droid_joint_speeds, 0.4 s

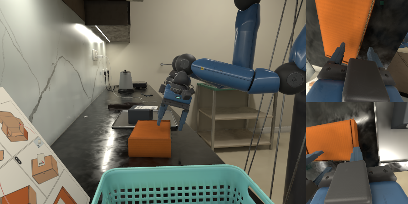R joints 0 -4 115 0 -87 17, 491 -217 957, 40 0 -92, -27 -95 -12, 0. L joints -36 17 87 -4 -90 -74, 507 -75 945, 24 -9 -97, -92 31 -26, 70. Torso joints 787. Base. Camera 776 614 1167, -28 -94 -18, -96 29 -1

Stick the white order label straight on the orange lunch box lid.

[-0.17, 0.01, 0.02, -0.62, -0.14, -0.58, 0.99, 0.18, 0.05, 0.08, 0.09, -0.19, 0.72, 0.25, 0.001, 0.000, 0.000, 0.000]
